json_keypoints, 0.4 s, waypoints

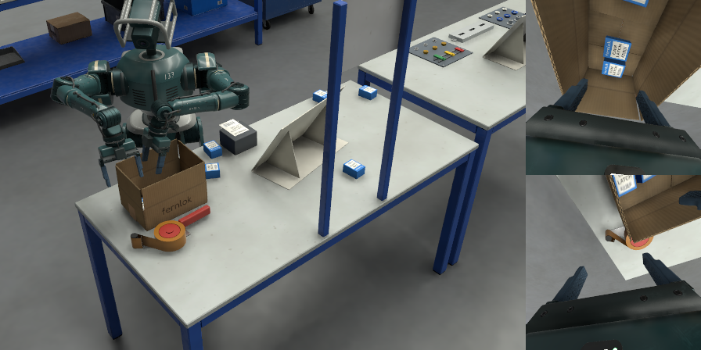R 636 -111 256, 29 11 -95, -33 94 1, 100. L 496 -27 203, 15 -27 -95, 87 49 0, 88. Base. Camera 2277 103 1468, -79 12 -60, 15 99 -1
{"right": {"points": [600.2, -123.7, 369.9, 655.1, -167.1, 255.5, 616.0, -54.1, 256.4]}, "left": {"points": [478.5, 5.5, 316.7, 543.4, -0.8, 202.5, 449.4, -53.3, 202.7]}, "base": [0.0, 0.0, 0.000]}

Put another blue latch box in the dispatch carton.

{"right": {"points": [600.3, -68.9, 353.5, 655.4, -112.3, 239.2, 616.2, 0.7, 240.0]}, "left": {"points": [483.6, 69.1, 405.7, 554.3, 70.3, 291.6, 452.5, 6.1, 291.3]}, "base": [-0.1, 0.0, 0.000]}
